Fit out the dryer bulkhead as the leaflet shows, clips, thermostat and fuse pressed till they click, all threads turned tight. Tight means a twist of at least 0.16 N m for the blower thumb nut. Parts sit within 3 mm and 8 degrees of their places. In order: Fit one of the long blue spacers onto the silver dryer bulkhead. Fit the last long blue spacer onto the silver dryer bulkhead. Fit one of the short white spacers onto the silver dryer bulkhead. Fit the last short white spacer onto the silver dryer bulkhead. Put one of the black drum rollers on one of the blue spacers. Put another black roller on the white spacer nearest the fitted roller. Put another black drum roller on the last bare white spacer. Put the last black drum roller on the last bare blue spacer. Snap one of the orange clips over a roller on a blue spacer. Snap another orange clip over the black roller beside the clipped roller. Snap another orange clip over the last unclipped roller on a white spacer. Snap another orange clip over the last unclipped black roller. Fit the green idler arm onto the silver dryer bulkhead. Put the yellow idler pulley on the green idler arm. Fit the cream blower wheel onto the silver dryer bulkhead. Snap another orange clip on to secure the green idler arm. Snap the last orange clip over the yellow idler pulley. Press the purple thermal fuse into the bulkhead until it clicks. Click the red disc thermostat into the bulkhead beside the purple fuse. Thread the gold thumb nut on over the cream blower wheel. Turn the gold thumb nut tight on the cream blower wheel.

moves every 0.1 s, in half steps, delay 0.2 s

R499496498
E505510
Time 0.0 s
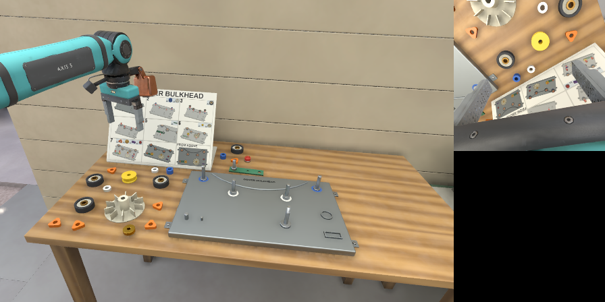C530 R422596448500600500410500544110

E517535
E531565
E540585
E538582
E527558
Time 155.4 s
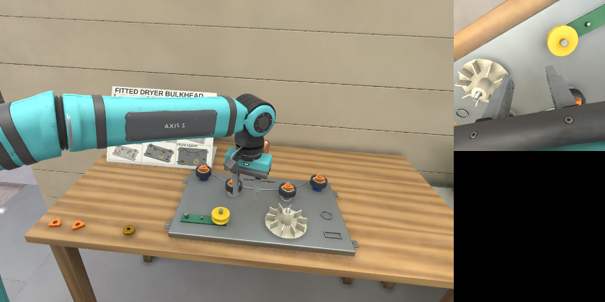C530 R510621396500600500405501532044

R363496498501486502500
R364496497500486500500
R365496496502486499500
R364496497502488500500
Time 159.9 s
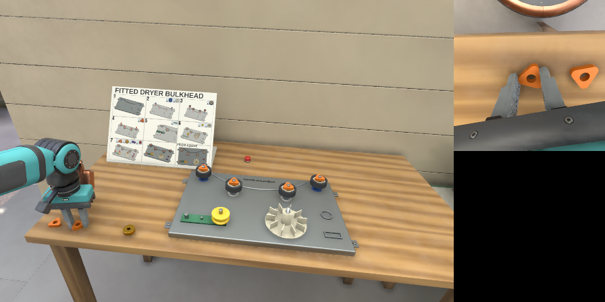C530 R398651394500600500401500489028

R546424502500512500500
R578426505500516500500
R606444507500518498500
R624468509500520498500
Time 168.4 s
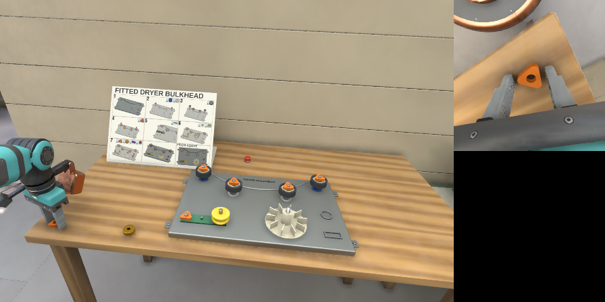C530 R381651395500600500409500542028

R499486498500500500490
R499464498500500500490
R509434500
R524408500
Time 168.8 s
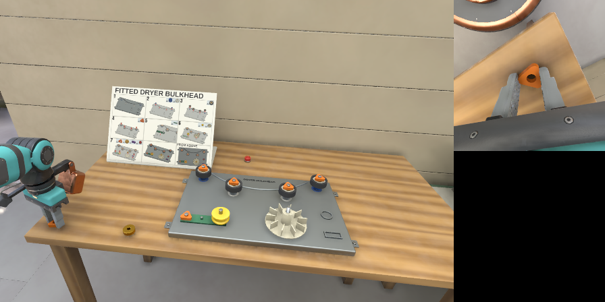C530 R381649395500600500409500542028

R549400501500498500500
R580410500
R604436501499496498500
R619462501
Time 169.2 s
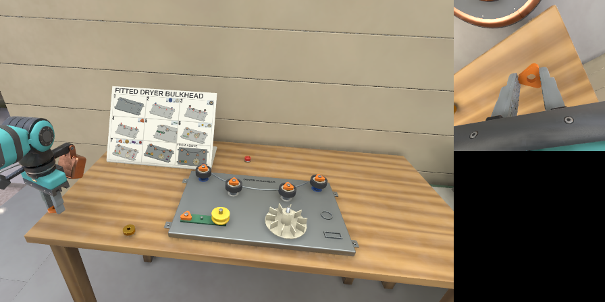C530 R388633395499600501409499541028

R625482500
R630494502499498498500
R634500502499496498500
R636500501
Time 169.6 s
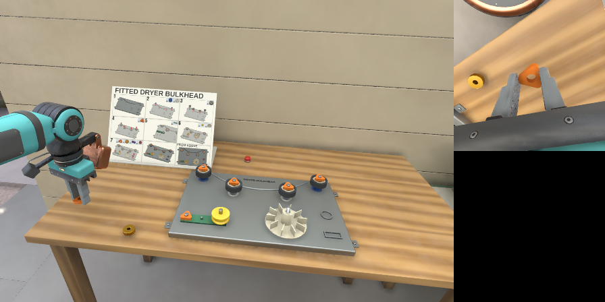C530 R410628396499600501408499540028

R635500501498496496500
R634500500
R635500502
R634500501499498498500
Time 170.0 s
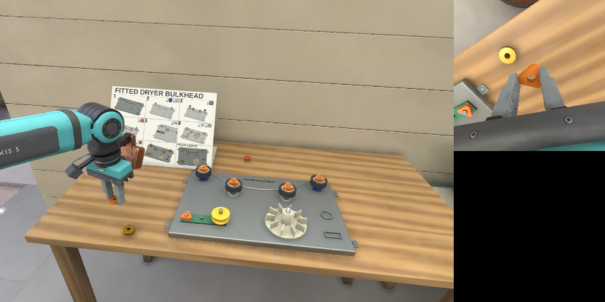C530 R433628396499600500408499538028

R634500501499496498500
R634500499
R634500500499496498500
R636498500
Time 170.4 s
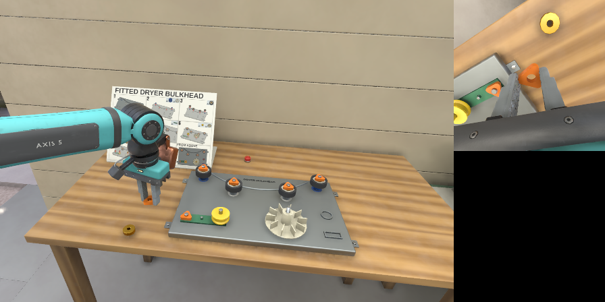C530 R457628397499600500407499536028

R636500501499496498500
R634502502
R627504501499496498500
R613506501
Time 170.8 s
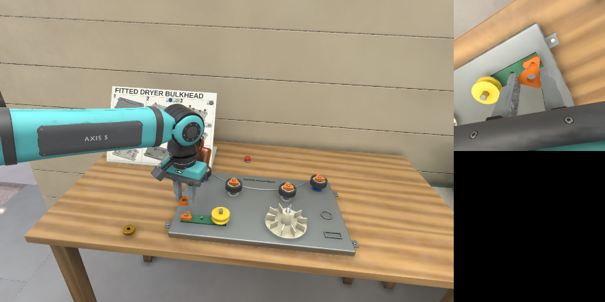C530 R481629397499600500406499535028

R589510499
R561512499
R534512500
R515506499
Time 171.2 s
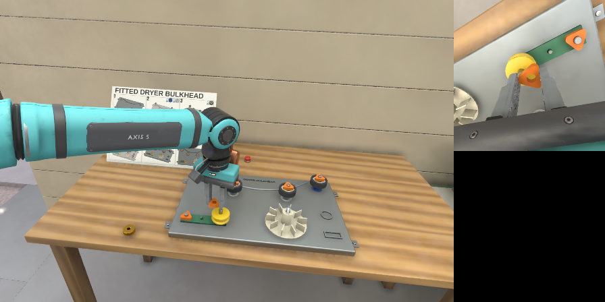C530 R498631397499600500406499534028

hold
hold
hold
hold
hold
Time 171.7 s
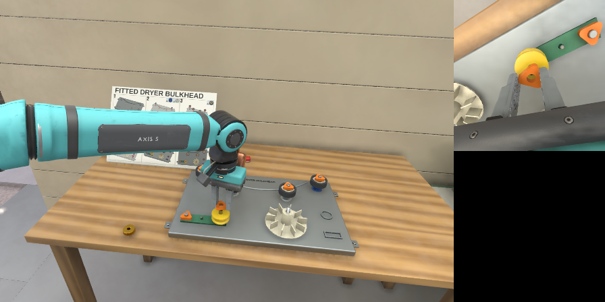C530 R501632397500600500406500534028

hold
R496496499
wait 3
R497502499
R497508499
R497512499500514500500
R497510499500530500500
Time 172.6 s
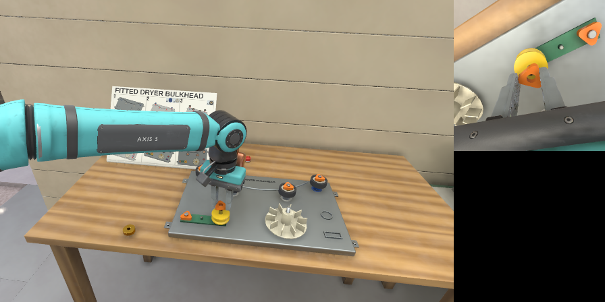C530 R500632397500600500406500534028

R497508499500542500500
R497506499502542499500
R497506499500528500500
R497504499500514500500
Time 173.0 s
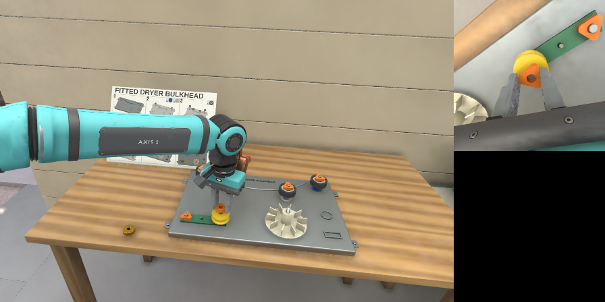C530 R500634397500600500413500550028

hold
hold
hold
R499506498
